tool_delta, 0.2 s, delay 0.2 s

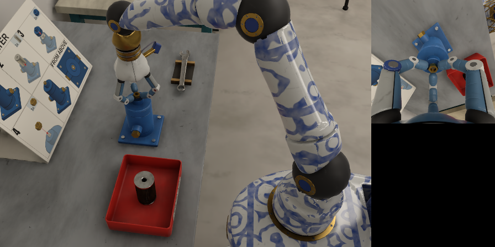R -136 714 707, 2 100 1, 30 1 -95, 23, tips 0 -20 133, 17 9 132, -17 10 133. Base. Camera 861, 0 76 65, 100 0 0

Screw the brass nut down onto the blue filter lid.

R500500500500500489488t500502499i494497500m507496500
